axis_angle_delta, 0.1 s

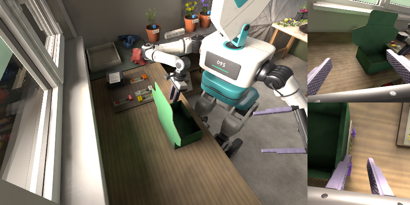R 364 -142 62, 22 -8 -97, -34 -94 0, 40. L 364 333 253, 62 -72 -31, -63 -69 35, 128. Base. Camera 848 373 818, -38 -57 -73, -77 63 -10

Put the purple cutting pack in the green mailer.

right position: -1.4 0.5 -0.2; rotation: 0.91 0.20 0.36 0.4
left position: 0.0 0.0 0.1; rotation: -0.23 -0.97 -0.04 0.1
